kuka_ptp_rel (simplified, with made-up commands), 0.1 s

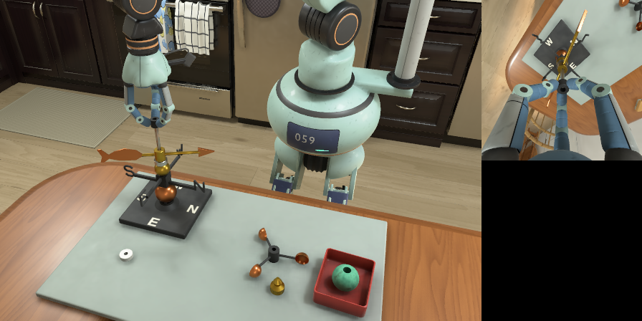R joints 36 21 98 6 55 -54, 397 -287 267, 1 0 -100, 97 25 1, 14, tips 0 -14 146, 15 9 146, -11 7 146. Torso joints 275. Base. Camera 1069 143 720, -76 -27 -59, -33 94 -1

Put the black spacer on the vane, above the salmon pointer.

PTP_REL {A1 -0.04, A2 1.09, A3 0.59, A4 0.13, A5 -1.67, A6 -0.17}
GRIP(0.0)
